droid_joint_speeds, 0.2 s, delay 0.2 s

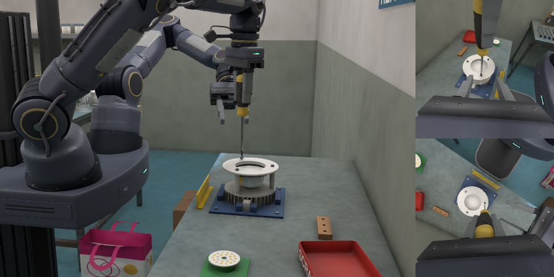R joints -16 48 44 77 -43 88 -151, 431 68 250, -1 -1 -100, -59 81 0, 29. L joints 74 45 79 122 -17 35 -69, 404 130 183, 22 -79 -57, -96 -27 0, 52. Torso joints 505. Base. Camera 543 -1013 415, -17 95 -24, 98 18 0

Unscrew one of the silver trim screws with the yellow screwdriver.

[-0.22, -0.15, -0.46, 0.04, 0.32, -0.20, 2.06, 1.00, 0.00, 0.00, 0.00, 0.00, 0.00, 0.00, 0.00, 0.52, 0.000, 0.000, 0.000, 0.00]
